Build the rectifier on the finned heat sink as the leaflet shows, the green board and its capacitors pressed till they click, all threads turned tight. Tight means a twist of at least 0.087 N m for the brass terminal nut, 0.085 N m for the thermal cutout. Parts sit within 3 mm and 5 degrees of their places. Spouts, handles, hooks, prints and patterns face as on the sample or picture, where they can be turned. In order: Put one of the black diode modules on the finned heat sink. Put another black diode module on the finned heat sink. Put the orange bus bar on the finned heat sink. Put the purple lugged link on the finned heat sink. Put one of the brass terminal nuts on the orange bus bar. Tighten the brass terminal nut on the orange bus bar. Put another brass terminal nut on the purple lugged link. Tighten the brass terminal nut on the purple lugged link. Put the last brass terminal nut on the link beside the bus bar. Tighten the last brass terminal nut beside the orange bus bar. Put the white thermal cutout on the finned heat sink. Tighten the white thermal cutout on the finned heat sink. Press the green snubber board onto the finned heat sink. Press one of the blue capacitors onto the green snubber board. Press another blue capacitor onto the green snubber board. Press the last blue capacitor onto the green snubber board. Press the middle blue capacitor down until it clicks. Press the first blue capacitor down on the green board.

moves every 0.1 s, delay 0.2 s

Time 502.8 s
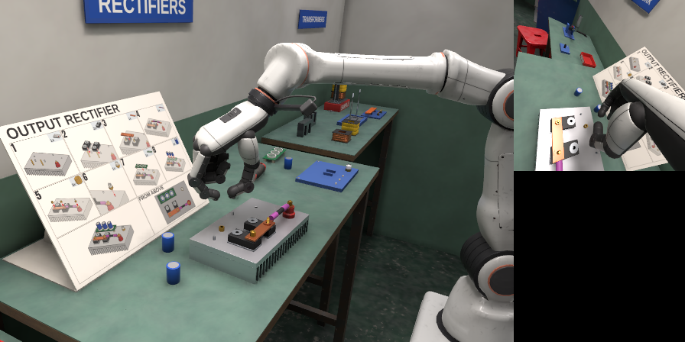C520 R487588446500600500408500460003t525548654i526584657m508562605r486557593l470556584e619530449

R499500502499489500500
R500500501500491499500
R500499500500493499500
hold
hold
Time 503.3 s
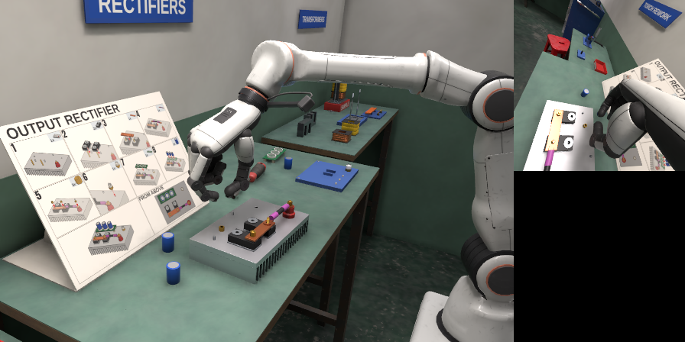C520 R486589446500600500419500441004t524548654i526585657m508562605r486557594l470556584e612532451

hold
hold
R502502501
R502506501
R501510500
R501512500
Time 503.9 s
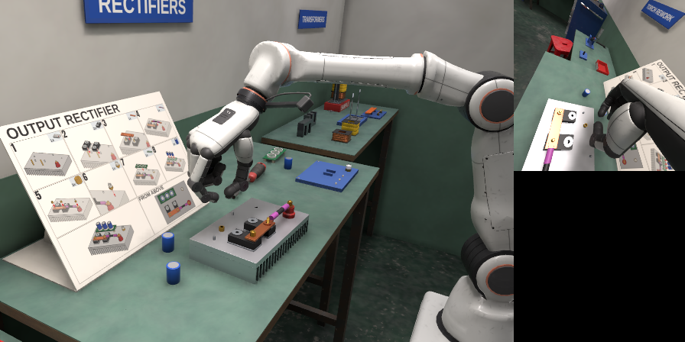C520 R486590446501600500420501440004t524548654i526585657m508562605r486557594l470556584e611532451

R501513500
R501511501
R501509500
R501507500
R501504501
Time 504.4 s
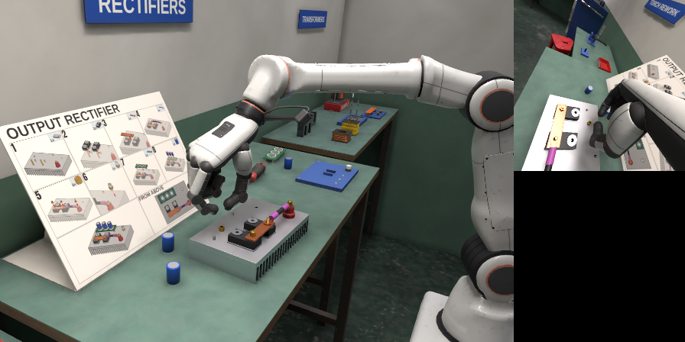C520 R486596446501600500420501440004t524548654i526585657m508562605r486557594l470556584e611532451

R502503501
hold
hold
hold
hold
